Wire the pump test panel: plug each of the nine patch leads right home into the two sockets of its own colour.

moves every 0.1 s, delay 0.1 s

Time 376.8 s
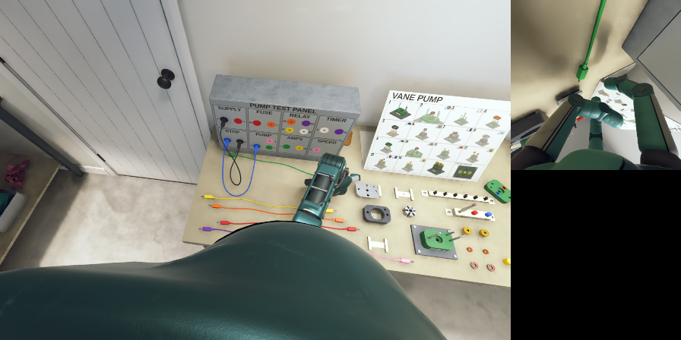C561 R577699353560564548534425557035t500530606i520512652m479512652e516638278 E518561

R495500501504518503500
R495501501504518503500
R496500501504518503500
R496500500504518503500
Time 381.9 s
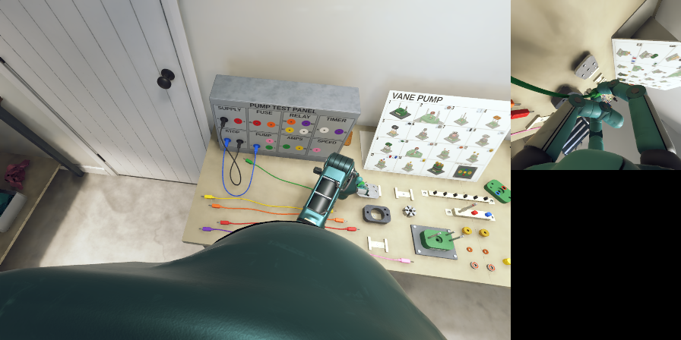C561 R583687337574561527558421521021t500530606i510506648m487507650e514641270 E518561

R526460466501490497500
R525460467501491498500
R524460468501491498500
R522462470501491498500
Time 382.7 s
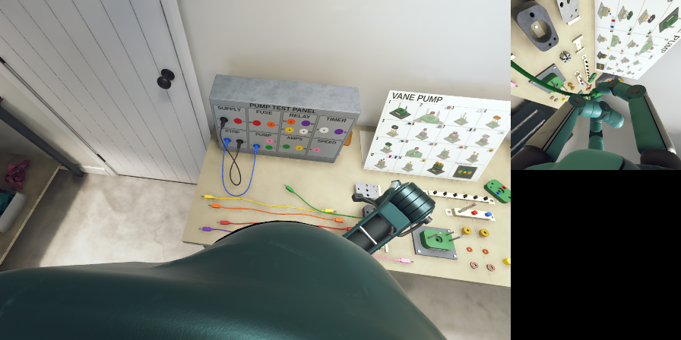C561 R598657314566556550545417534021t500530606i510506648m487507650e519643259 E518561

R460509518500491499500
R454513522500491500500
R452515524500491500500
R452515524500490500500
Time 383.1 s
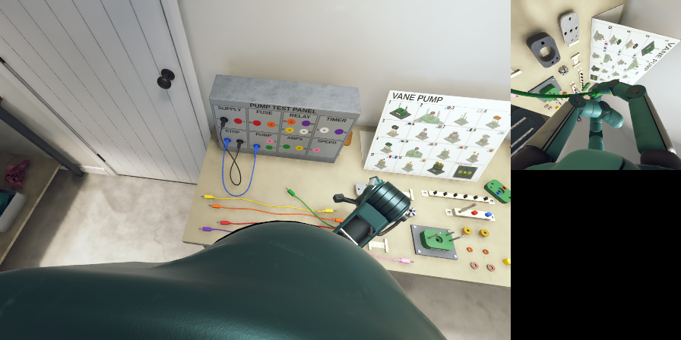C561 R583660320560555558539417539021t500530607i510506648m487507650e512645256 E518561

R452515523500490501500
R452515523499489502500
R452515522499489502500
R452515522498488502500
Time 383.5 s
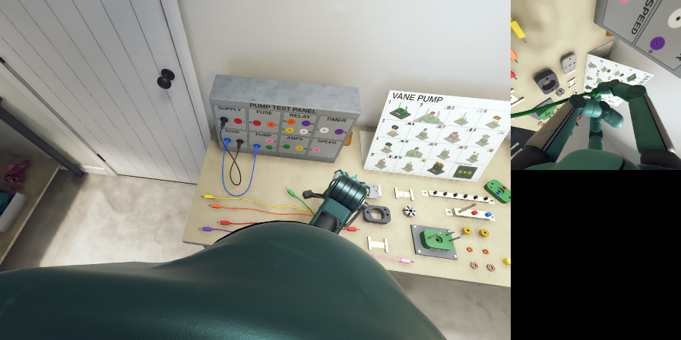C561 R563666330551556565534417545021t500530606i510506648m487507650e504646253 E518561

R453515522498488502500
R453516523497488502500
R454518524498488501500
R456520526498488501500
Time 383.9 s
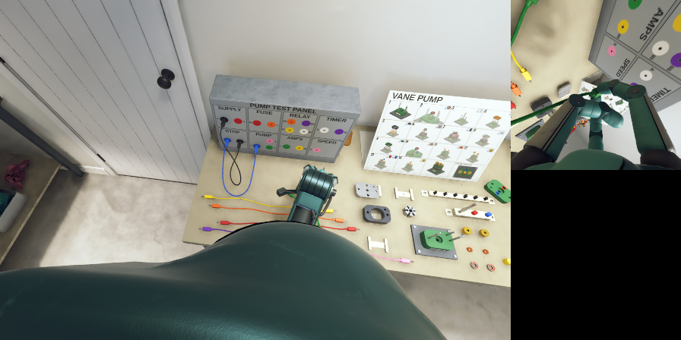C561 R543672340538560570528420552021t500530606i510506648m487507650e501647252 E518561

R458522527499489501500
R460523528499489501500
R461525529499489501500
R462526529499489501500
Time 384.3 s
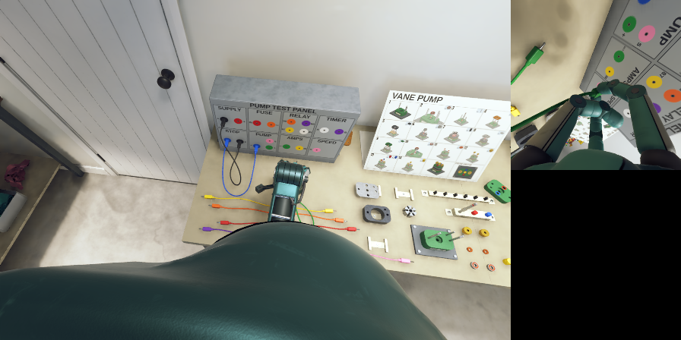C561 R525681352527561574520421558021t500530606i510506648m487507650e500646256 E518561

R465524528500490501500
R470521526500491501500
R477516522500493500500
R485511518500495500500
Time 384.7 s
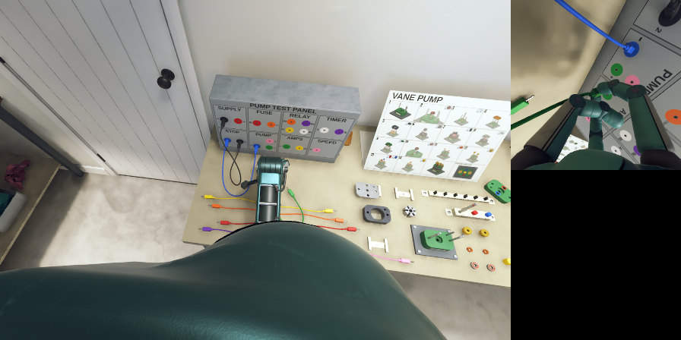C561 R510691363516562577512421561021t500530606i510506648m487507650e499645264 E518561

R492505513500497500500
R498501509
R501500505
R501500504
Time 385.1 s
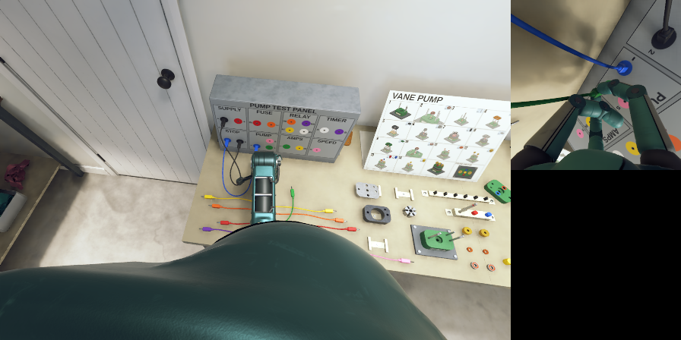C561 R506694369512562578509421561021t500530607i510506648m487507650e498643269 E518561

hold
hold
hold
hold
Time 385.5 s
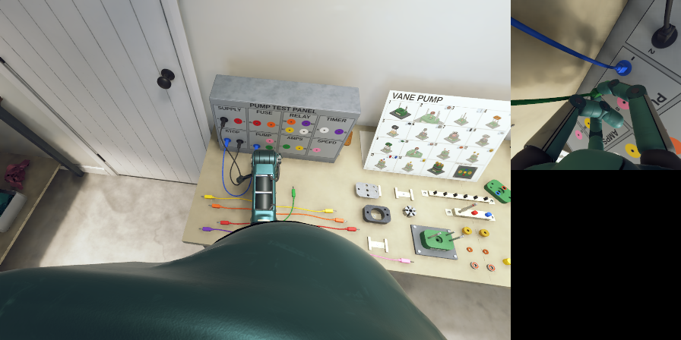C561 R506695371512562578509421561021t500530606i510506648m487507650e498643271 E518561

hold
hold
hold
hold
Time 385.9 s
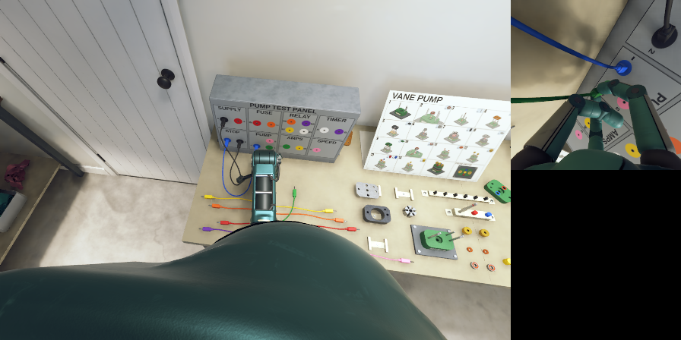C561 R506695371512562578509421561021t500530606i510506648m487507650e498643271 E518561

hold
hold
hold
hold
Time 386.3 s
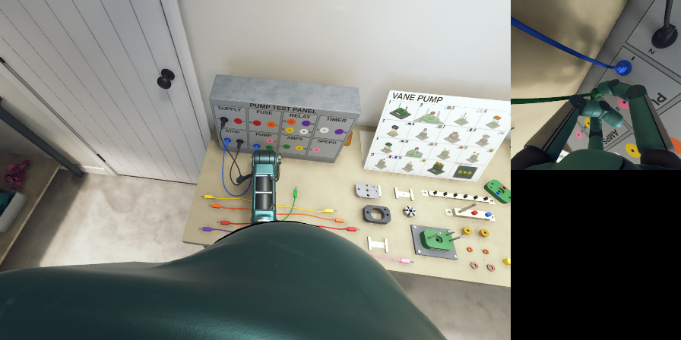C561 R506695371512562578509421561021t500530606i510506648m487507650e498643271 E518561

hold
hold
hold
hold
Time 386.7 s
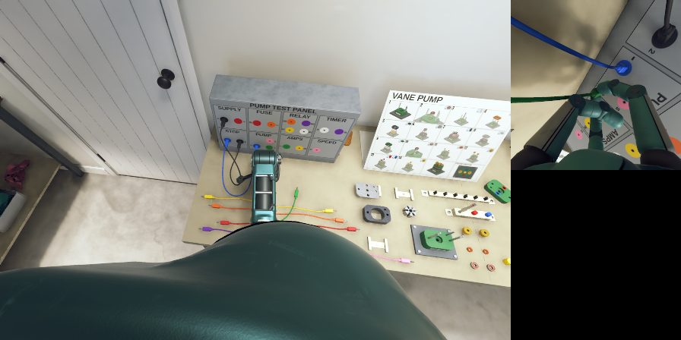C561 R506695371512562578509421561021t500530606i510506648m487507650e498643271 E518561

hold
hold
hold
hold
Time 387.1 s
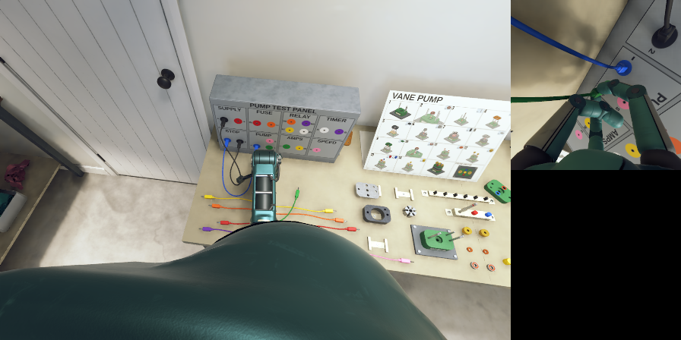C561 R506695371512562578509421561021t500530607i510506648m487507650e498643271 E518561

hold
hold
hold
hold
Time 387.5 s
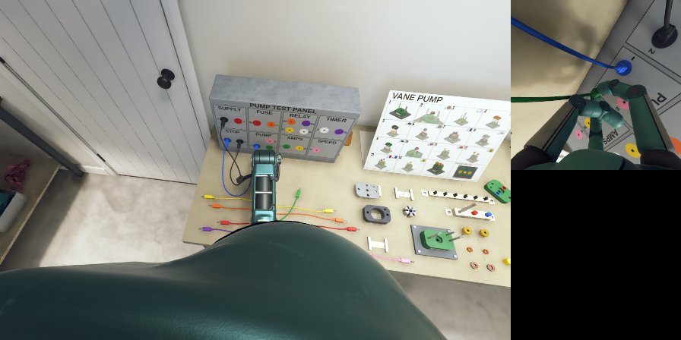C561 R506695371512562578509421561021t500530606i510506648m487507650e498643271 E518561

hold
R500500501
R501500502501500500500
R501500503502500500500
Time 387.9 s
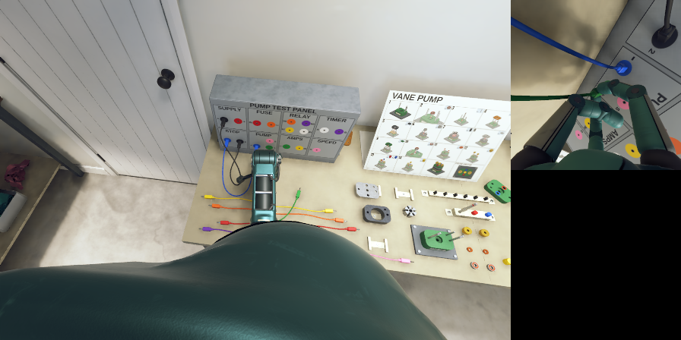C561 R506695371512562578509421561021t500530606i510506648m487507650e498643271 E518561

R501500503
R500500504
R501500506
R501500506
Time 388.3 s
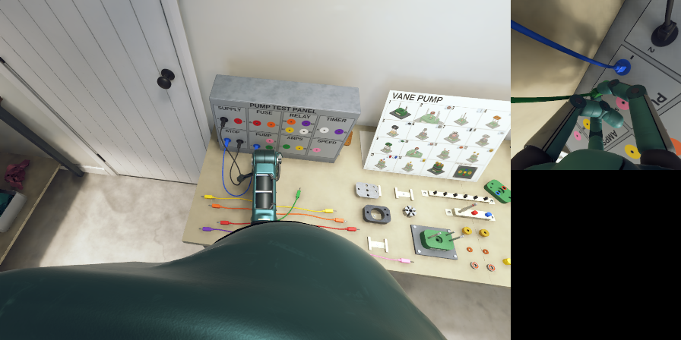C561 R507695372512561579509420560021t500530606i510506648m487507650e499642271 E518561

R501500506
R501500506
R501500506
R501499507
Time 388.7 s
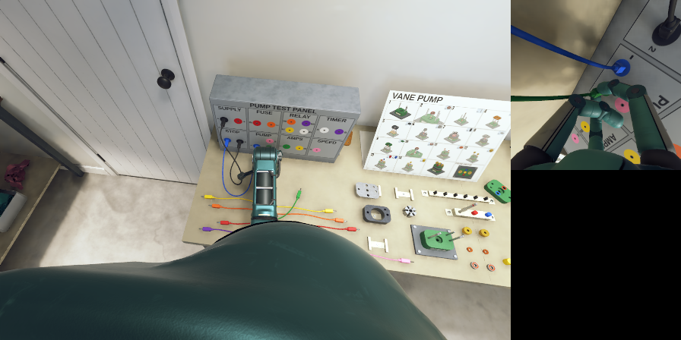C561 R507695375512561578509421560021t500530606i510506648m487507650e499642274 E518561

R501499508
R502499510
R502499511
R502500511
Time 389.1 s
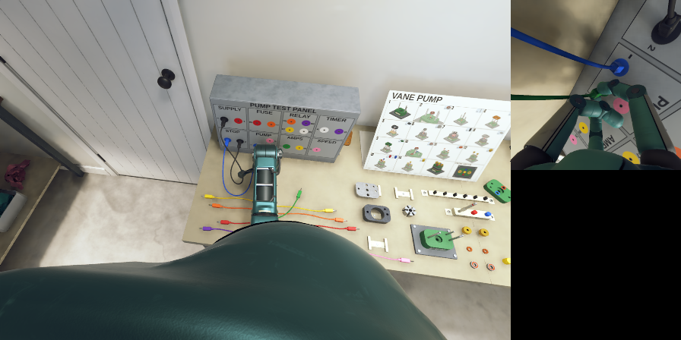C561 R507695377512561578509421560020t500530607i510506647m487507650e499641277 E518561

R502499512
R502499514
R503499516t500500499
R503500517
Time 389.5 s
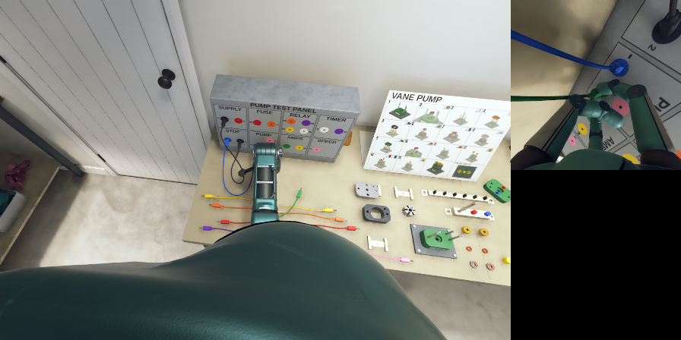C560 R508695379512561578509421560020t500530606i510506647m488507649e499640279 E518561

R502500516m516491490
R500502502500500500500t500500501m517490490
hold
hold
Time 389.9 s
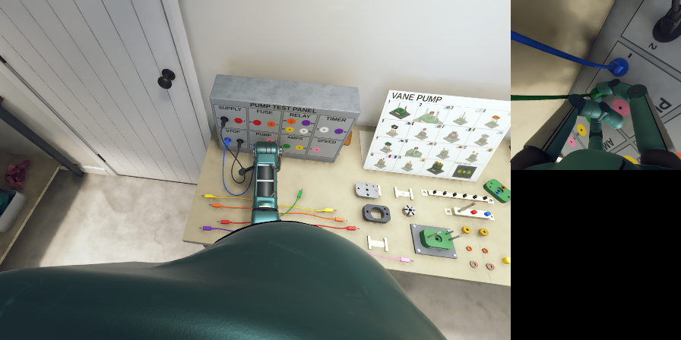C560 R508695379512561578509421560021t500530606i511506648m488507649e499640280 E518561

hold
hold
hold
R500502501
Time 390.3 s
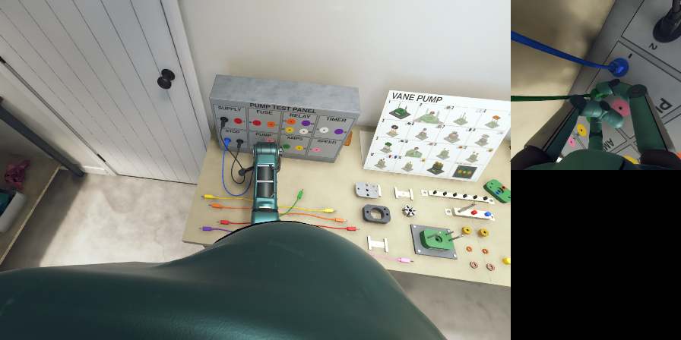C561 R508695379512561578509421560021t500530606i511506647m488507648e499640279 E518561

R500502498
R500502497
hold
hold
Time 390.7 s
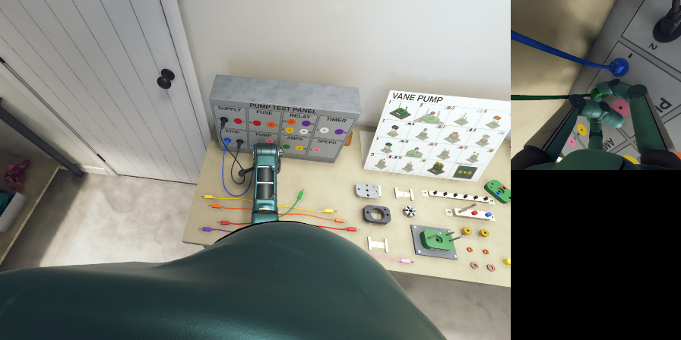C561 R508695377512561578509421560021t500530606i511506648m488507649e499640277 E518561

hold
hold
Ri505503498m495503498
Rt500499498i509505498m491505498
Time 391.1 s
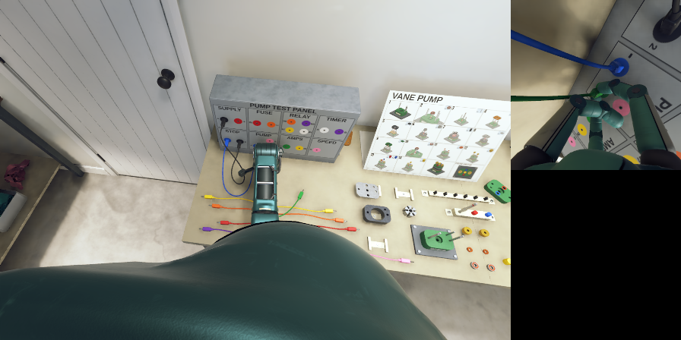C561 R508695378512561578509421560021t500530607i511506648m488507649e499640277 E518561

hold
Ri510506499m489506500
Ri506503504m496503503
Ri500500504m500500504
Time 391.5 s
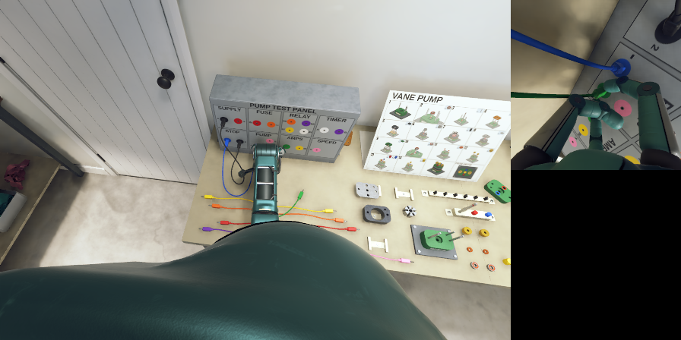C561 R508695377512561578509421561036t500529604i521512646m478513647e499640277 E518561

Rt500500501i496498503m504498503
Rt500501502i498499504m503498503
hold
Ri500500502
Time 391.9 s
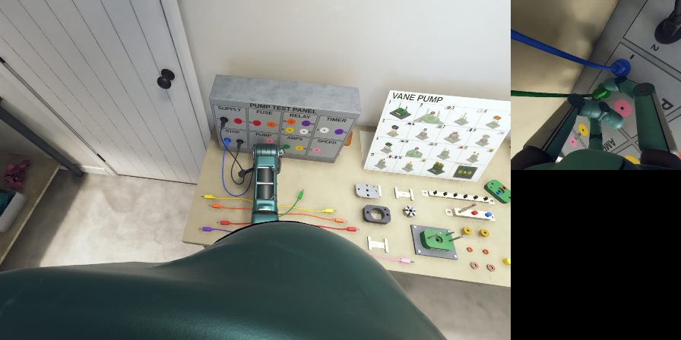C561 R508695377512561578509421561035t500529606i521512651m479512652e499640277 E518561

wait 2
R499498498
R499495494
R503491487
R508488481
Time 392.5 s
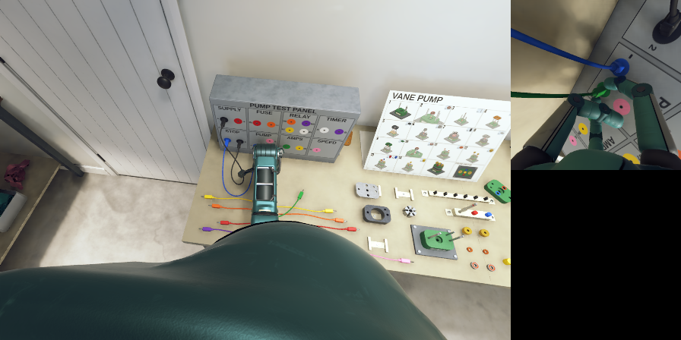C561 R507694376512561578509421561035t500530606i520512653m480512653e499641276 E518561

R515488475500501500500
R521490470500503500500
R526497465500506500500
R529503463499510500500
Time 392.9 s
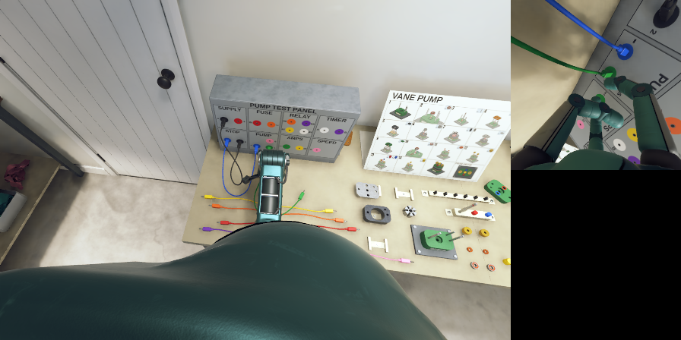C561 R513690366513562578511421561035t500530606i520512653m480512653e500644267 E518561

R529510461498513500500
R527513461499515500500
R526515461499516500500
R524515463499515500500
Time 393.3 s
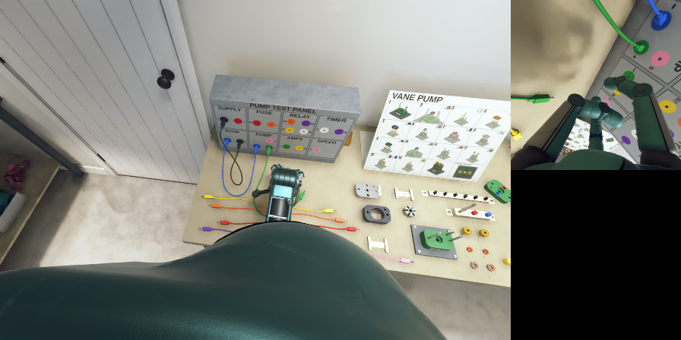C561 R524693350525563573521422559035t500530607i520512653m480512653e500646254 E518561

R519514470499512500500
R514512477499508500500
R508510487499505500500
R504509494
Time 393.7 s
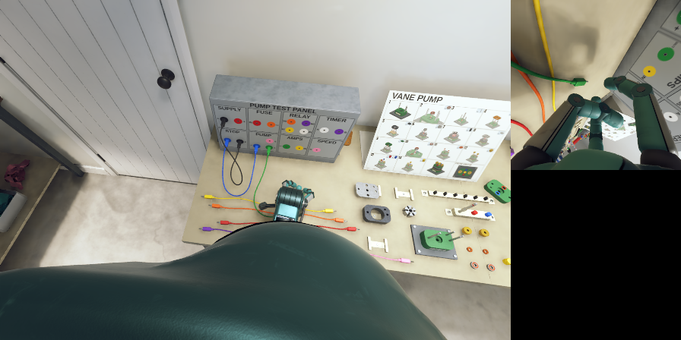C561 R533699337537564567531423556035t500530606i520512653m480512653e498647245 E518561

R501507498
R501504499
hold
hold
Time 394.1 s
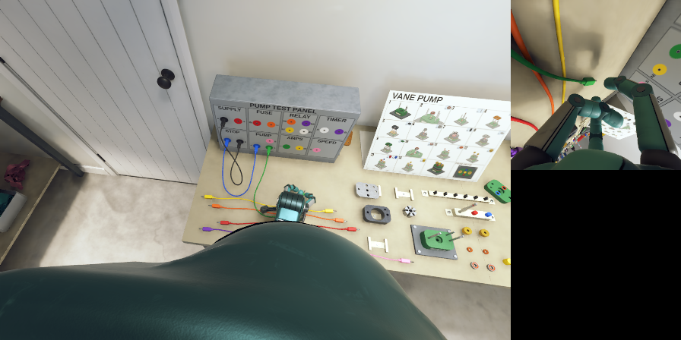C561 R534701335539564566532423556035t500530607i520512653m480512653e497647244 E518561

hold
R500502500500502500500
R501505500500503500500
R501509499500504501500
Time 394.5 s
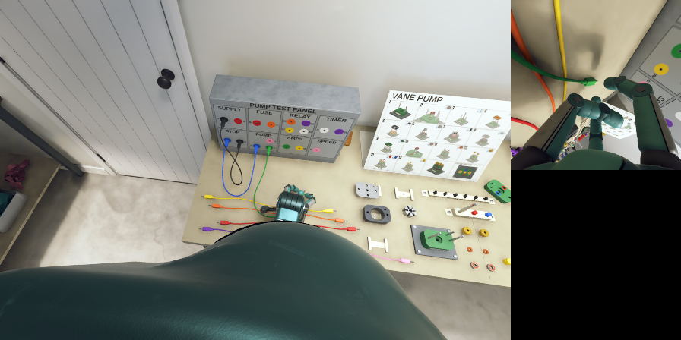C561 R534702335540564565533423555035t500530606i520512653m480512653e497647244 E518561

R502511499500505501500
R501512499
R500511499
R500508499
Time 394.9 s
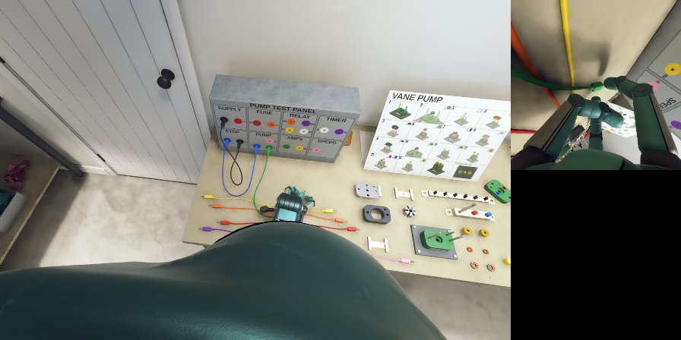C561 R535707335543565563536424553035t500530606i520512653m480512653e498647245 E518561

R500505500
hold
R500501500
hold
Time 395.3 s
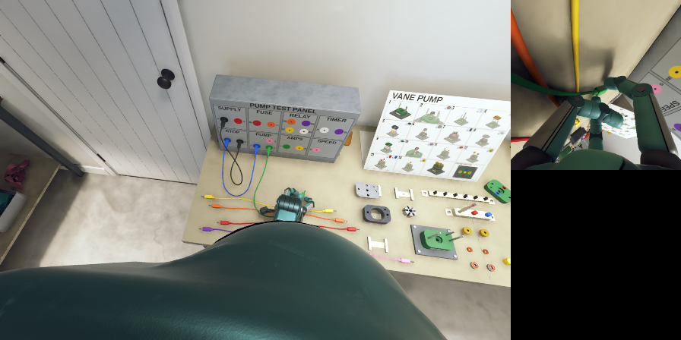C561 R535708335543564563536424553035t500530606i520512653m480512653e498647245 E518561

hold
hold
hold
Ri491495501m509495501
